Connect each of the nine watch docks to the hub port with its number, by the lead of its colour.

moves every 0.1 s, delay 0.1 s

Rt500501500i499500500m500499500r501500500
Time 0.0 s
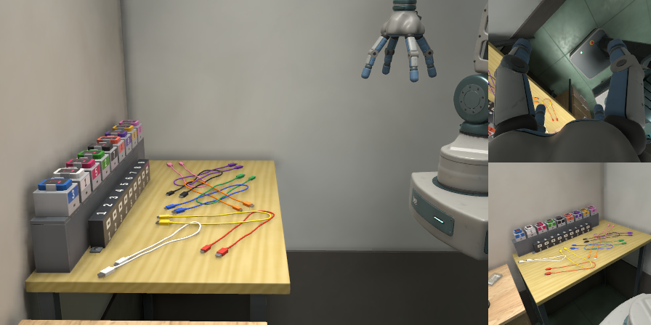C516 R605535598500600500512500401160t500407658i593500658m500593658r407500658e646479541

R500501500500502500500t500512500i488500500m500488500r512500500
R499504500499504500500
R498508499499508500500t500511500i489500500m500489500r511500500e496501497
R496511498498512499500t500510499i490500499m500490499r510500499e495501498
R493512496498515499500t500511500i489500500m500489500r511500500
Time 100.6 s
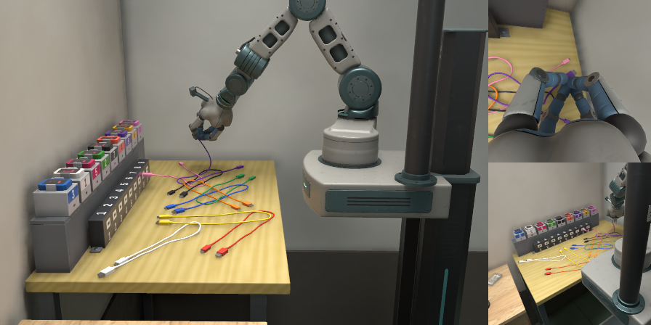C516 R464589650447571545570508571009t500482657i507500655m500510659r493500657e545490607

R485503486496480503500
R485503485496480503500
R485505484496481503500
R485506484496481503500
R486506484495480502500
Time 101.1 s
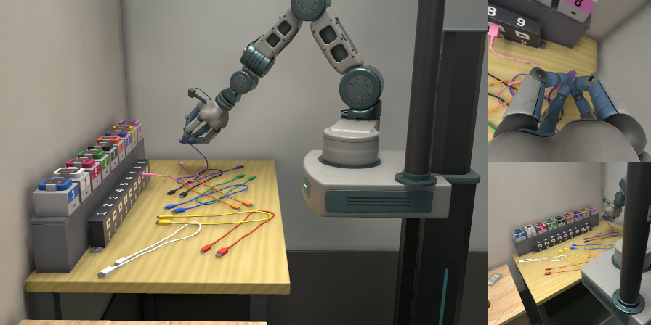C516 R456591641431570519541516590009t500482657i507500655m500510659r493500657e545491614

R487507484495480502500
R487508484495480502500
R487510484495480501500
R487511484495480501500
R487513484495480500500
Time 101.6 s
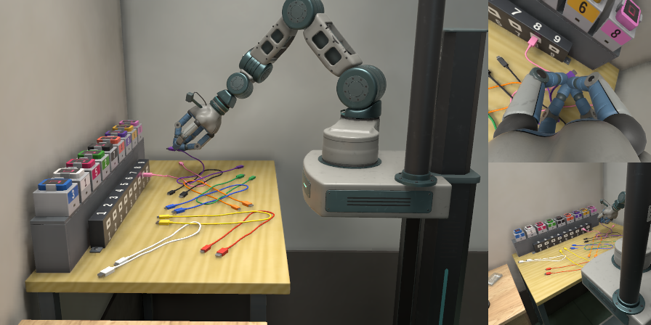C516 R449595632428569488507524597009t500482657i507500655m500510659r493500657e539499625

R488514485495481500500
R488514486496482500500t500520488i473500480m500465474r530500478
R489514488496484500500t500515492i479500486m500471481r524500484e483525516
R489513490497488500500
R488513493498493500500t500513493i482500488m500474483r521500486
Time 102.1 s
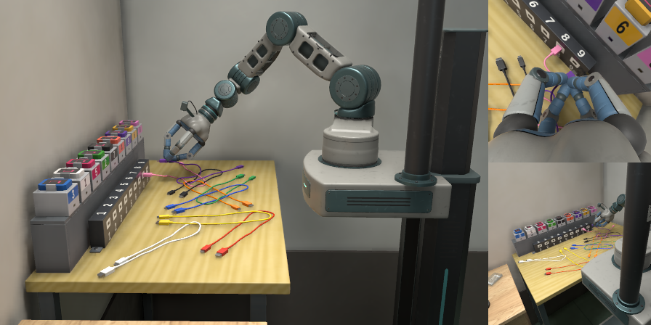C516 R443602624437567461477531592009t500482657i507500656m500511659r493500657e529511634

R488512496499497500500t500510495i487500492m500479487r516500490
R490508497
R494504499500500500500
R498502500
hold
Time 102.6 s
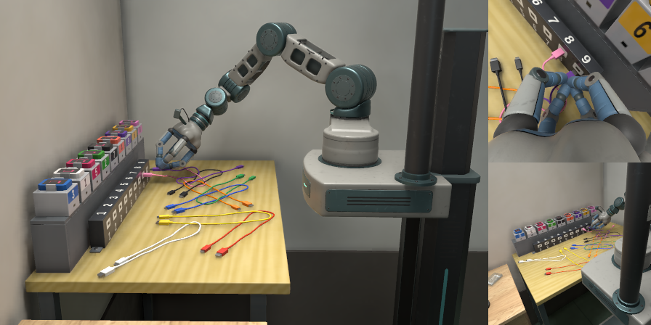C516 R438606621439566457472532590010t500482657i507500656m500511659r492500657e524515635

hold
hold
R498499500500499501500
R496499500500497502500
R495500500
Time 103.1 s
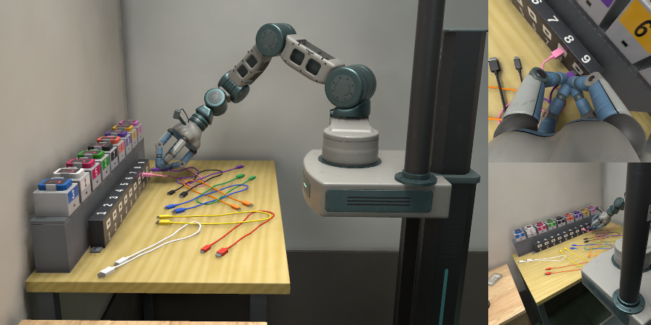C516 R438606622438566457471532590010t500482657i507500656m500511659r492500657e524516636

R496500500
R497500499
R497500500
R496500500
R496500500
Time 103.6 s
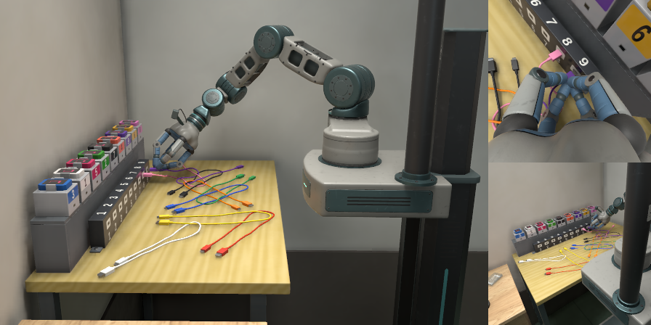C516 R436607622439565456469532590010t500482657i507500656m500511659r492500657e523517636

Rt500513494i483500490m500475485r520500488
Rt500515492i480500487m500471482r523500485
R498499500t500517490i477500484m500468478r526500482
Rt500519489i474500481m500465475r529500479
Rt500521487i471500478m500463472r532500476
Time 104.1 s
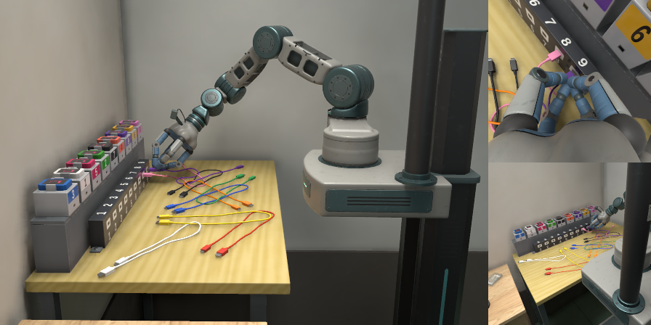C516 R436606622439565456469532590010t500482657i507500656m500511659r493500657e522517636

Rt500522486i470500477m500461470r533500474
Rt500522487r533500475
hold
hold
hold
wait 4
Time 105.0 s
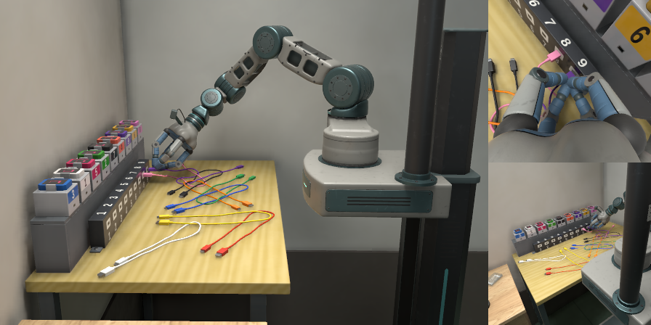C516 R435606622439565456469532590009t500482657i506500655m500510659r493500657e522517636

R499500501
hold
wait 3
R498500500
hold
R497500500
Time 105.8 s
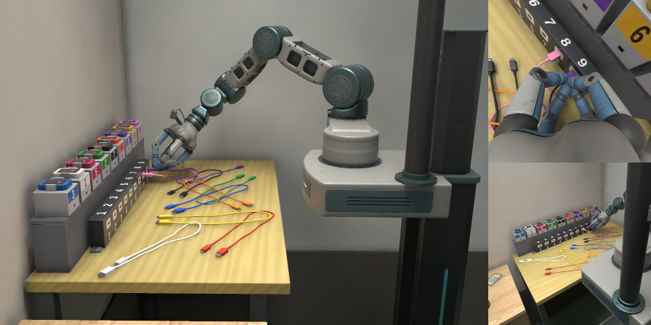C516 R435607622439565455469532590009t500483656i506500655m500510659r493500657e522517636

R496499500
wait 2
R498500500t500519488i474500480m500465474r529500478
R500499500500500500500t500510495i490500492m500482487r513500490
R500499500502499501500t500500499i508500500m500503496r493500499
R501499499505499501500t500496501i515500502m500511498r485500501
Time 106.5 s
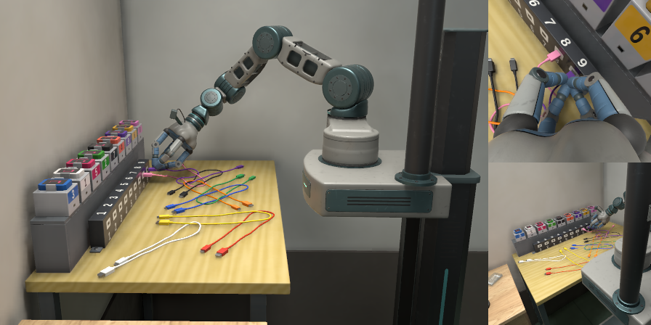C516 R435606622439566455469532589010t500482656i507500655m500511659r492500656e522517636

R501497499509498502500t500495501r485500502
R502497498513496503500r489500502
R501497497516495504500r496500501
R501497496516496504500
R501498496516496504500t500501500e508490482
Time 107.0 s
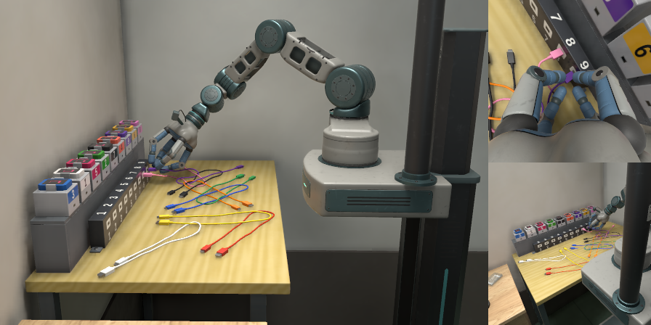C516 R436605621438570464462514592025t500477657i521500657m500521657r478500657e524512631

R501498496516495503500
R501499496516495503500
R500500495516495504500
R500501496516495504500
R501501496516496504500
